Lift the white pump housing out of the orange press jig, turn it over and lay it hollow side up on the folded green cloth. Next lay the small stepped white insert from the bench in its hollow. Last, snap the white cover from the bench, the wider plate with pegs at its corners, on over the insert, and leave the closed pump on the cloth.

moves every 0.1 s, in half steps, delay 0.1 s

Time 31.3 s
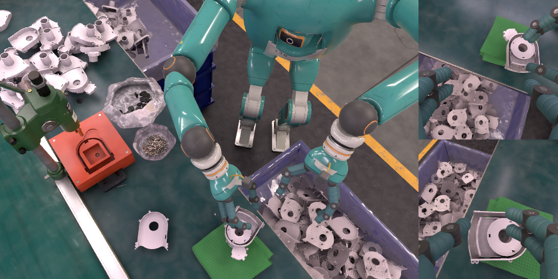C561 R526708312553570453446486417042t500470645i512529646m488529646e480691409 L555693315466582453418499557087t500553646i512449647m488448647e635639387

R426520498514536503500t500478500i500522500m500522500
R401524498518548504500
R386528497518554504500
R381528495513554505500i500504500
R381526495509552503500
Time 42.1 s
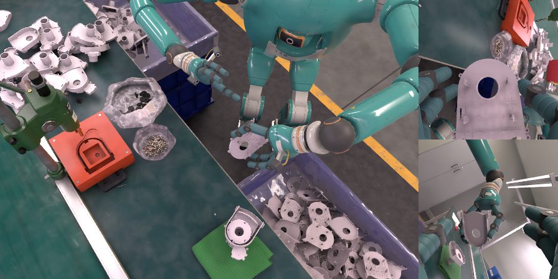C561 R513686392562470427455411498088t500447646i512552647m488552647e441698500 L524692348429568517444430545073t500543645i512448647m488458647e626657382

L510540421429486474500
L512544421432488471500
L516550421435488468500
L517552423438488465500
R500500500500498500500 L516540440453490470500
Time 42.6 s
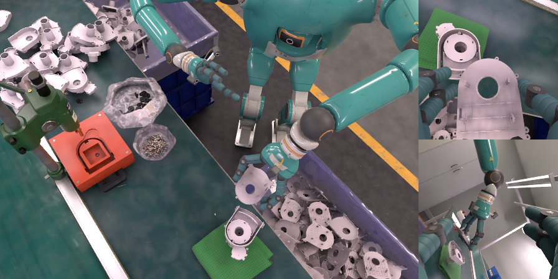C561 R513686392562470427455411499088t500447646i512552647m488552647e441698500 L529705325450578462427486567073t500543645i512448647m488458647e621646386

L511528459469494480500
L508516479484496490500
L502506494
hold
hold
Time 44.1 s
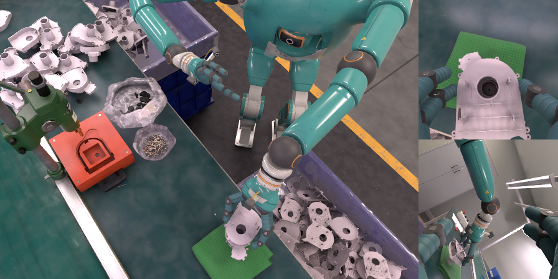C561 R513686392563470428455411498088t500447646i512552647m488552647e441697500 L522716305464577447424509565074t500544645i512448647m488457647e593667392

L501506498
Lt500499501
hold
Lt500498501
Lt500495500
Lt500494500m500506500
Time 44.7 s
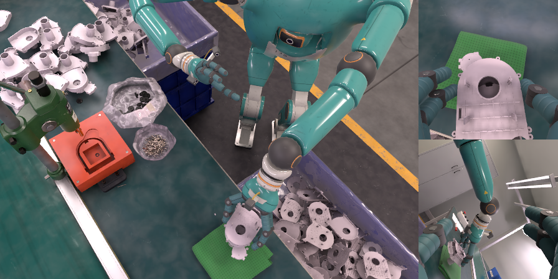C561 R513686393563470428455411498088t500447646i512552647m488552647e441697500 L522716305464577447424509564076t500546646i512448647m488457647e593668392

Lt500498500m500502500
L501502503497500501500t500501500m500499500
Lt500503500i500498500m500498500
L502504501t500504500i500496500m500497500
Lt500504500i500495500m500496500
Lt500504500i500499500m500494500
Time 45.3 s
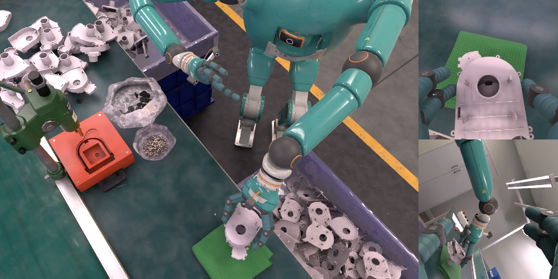C561 R513686392563470428455411498088t500447646i512552647m488552647e441697500 L522717305463576446424509564081t500549646i512446647m488455647e595666391

Lt500503500i500502500m500494500
Li500503500
Lt500502500
hold
L500490500i500501500
L501478503498500499500
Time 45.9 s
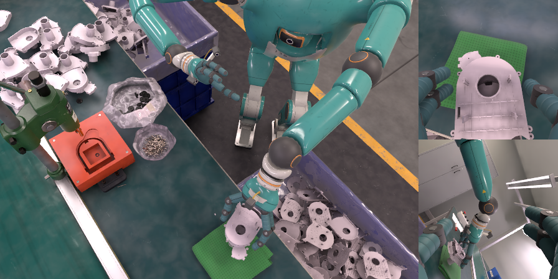C561 R513686392563470428455411498088t500447646i512552647m488552647e441697500 L522717305463576446424509564087t500553646i512447647m488449647e595666391

L504474508494506498500
L506476513492510497500
L505486508494508498500
L502494505
hold
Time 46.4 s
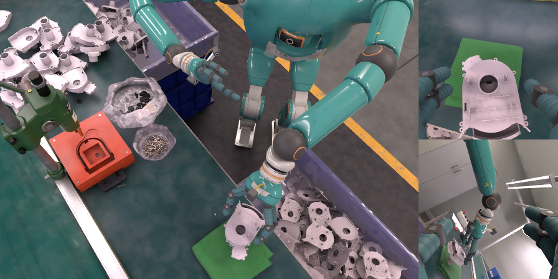C561 R513686393563470428455411498088t500447646i512552647m488552647e441697500 L523711307462574444427513567088t500553646i512448647m488448647e601658389

hold
Lt500496500m500505500
Lt500491501m500507500
Lt500491501m500507500
Lt500491500m500507500
Lt500491500m500507500
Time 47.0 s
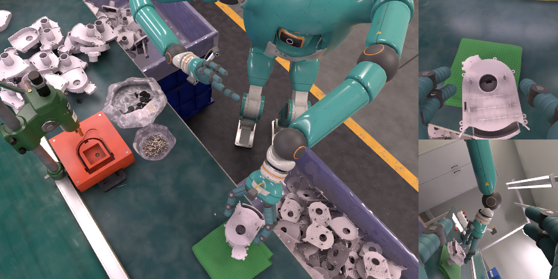C561 R513686392563470428455411498088t500447646i512552647m488552647e441697500 L523711307462574445428513568078t500546647i512448647m488454647e601658389

Lt500491500m500507500
Lt500491500m500507500
Lt500491499m500507500
Lt500491499m500507500
Lm500506500
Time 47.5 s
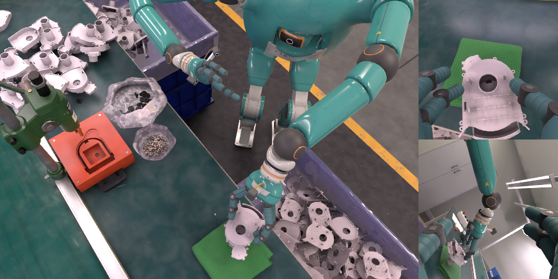C561 R513686392563470428455411498088t500447646i512552647m488552647e441697500 L523711307462574445428513568061t500534647i512448647m488463647e601658389

Lm500505500
hold
L500502500
L497506501498498499500
L497510501499498497500
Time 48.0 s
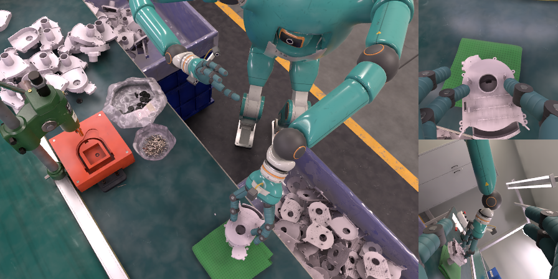C561 R513686392563470428455411498088t500447646i512552647m488552647e441697500 L523711307462574445428513568051t500528646i512448647m488470647e601658389

L497516501499498497500
L499522502
L501526503m500501499
L502532501m500502499
L503534499m500503499
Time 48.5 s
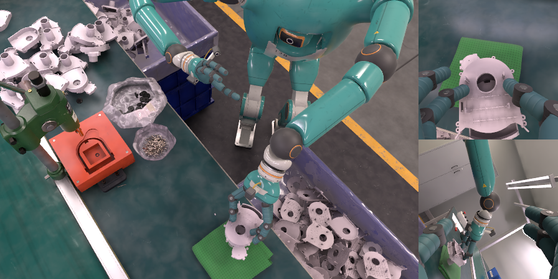C561 R513686393563470428455411498088t500447646i512552647m488552647e441697500 L523713308463573443427515566051t500527645i512448647m488469647e600658389

Lt500501500m500505499
Lm500506499
L503532499m500505500
L502522501
L502510501
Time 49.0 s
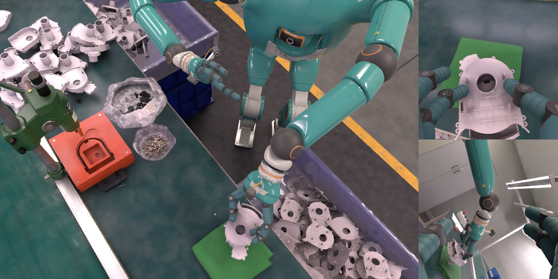C561 R513686393563470428455411498088t500447646i512552647m488552647e441697500 L523713308462573442427514566051t500527644i512448647m488469646e600659389

L503506499
L500504500m500502500
L500502500m500500501
L500500500m500499501
hold
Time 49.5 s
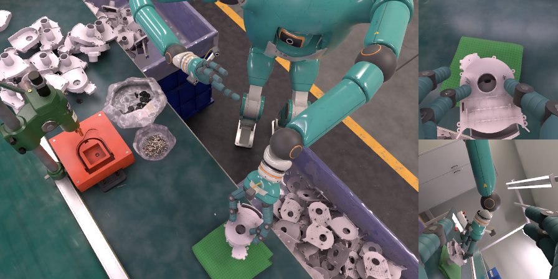C561 R513686393563470428455411498088t500447646i512552647m488552647e441697500 L523713308463574443427515566051t500528645i512448647m488472647e600658389

L500496500m500499500
L503492499502502501500
L503490497501504503500
L503494497
hold
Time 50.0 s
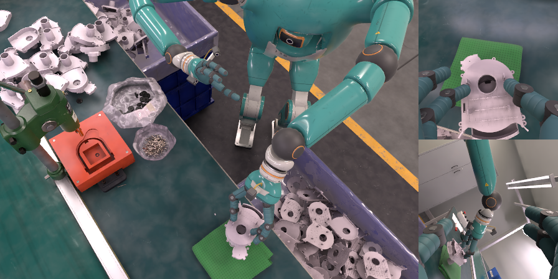C561 R513686392563470428455411498088t500447646i512552647m488552647e441697500 L523711307462574444428514568051t500527645i512448647m488470647e601658389

hold
hold
L498500499
hold
L498502499
L499502497
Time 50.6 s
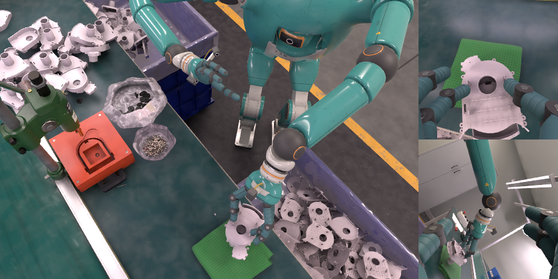C561 R513686392563470428455411498088t500447646i512552647m488552647e441697500 L523711307462574444428514568051t500527645i512448647m488470647e601658389

hold
hold
hold
hold
L501486503
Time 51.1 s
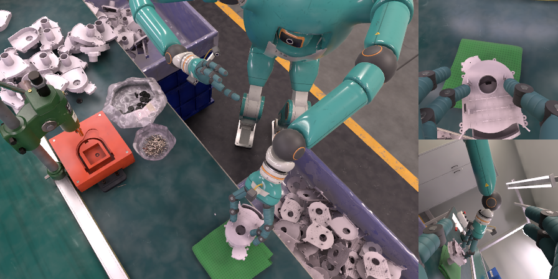C561 R513686392563470428455411498088t500447646i512552647m488552647e441697500 L523711307462574444428514568051t500527645i512448647m488470647e600659389

L504474506
L505468508
L505474508
L504484506
hold
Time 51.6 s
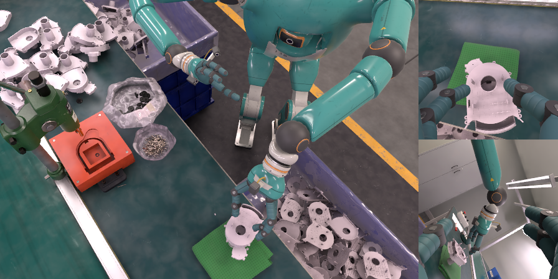C561 R513686393563470428455411498088t500447646i512552647m488552647e441697500 L524705309462574444428514568051t500527645i512448647m488470647e603654389

hold
L498500499
hold
hold
L505490508t500512500i500514500m500492499e509476503
L514474520t500520500i500506500m500483499
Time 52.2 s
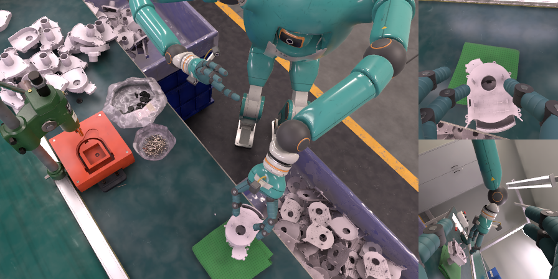C561 R513686392563470428455411498088t500447646i512552647m488552647e441697500 L524705309462574444428514568051t500527645i512448647m488470647e603653389

R500500500 L524452534t500527501i500495500m500476500
L532440546t500525500i500481500m500473500
L535430549t500525500i500476500m500476500
L533434548t500518500m500484500
L524450539m500489499
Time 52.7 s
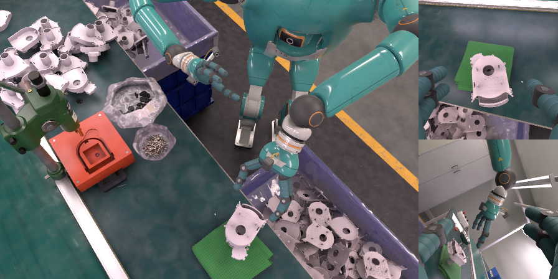C561 R513686392563470428455411498088t500447646i512552647m488552647e441697500 L531692318462574444428514568103t500560646i512439647m488440647e614635392

L516468525t500505500
L509486512
Lm500499500
hold
hold
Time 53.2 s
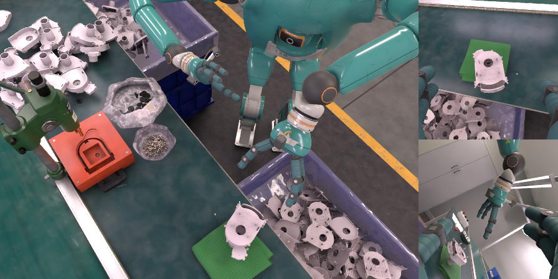C561 R513686392563470428455411498088t500447646i512552647m488552647e441697500 L535684325462574444428514568125t500572646i512430647m488430646e620628394

hold
hold
hold
hold
hold
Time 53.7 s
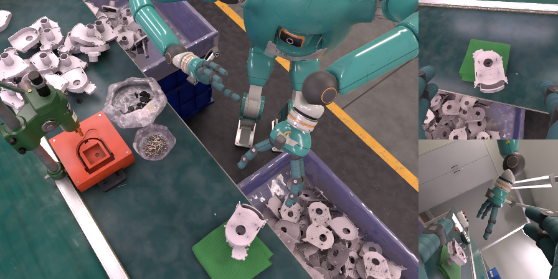C561 R513686392563470428455411498088t500447646i512552647m488552647e441697500 L535684324462574445428514568125t500572646i512430647m488429647e620628394

hold
hold
hold
hold
hold
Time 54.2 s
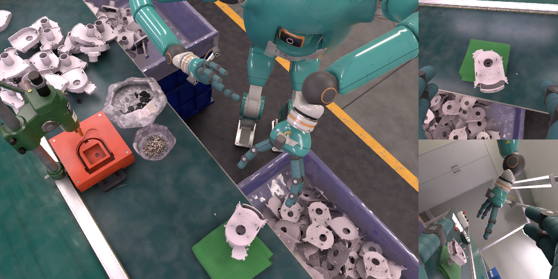C561 R513686392563470428455411498088t500447646i512552647m488552647e441697500 L535684324462574445428514568125t500572646i512430647m488429647e620628394

done
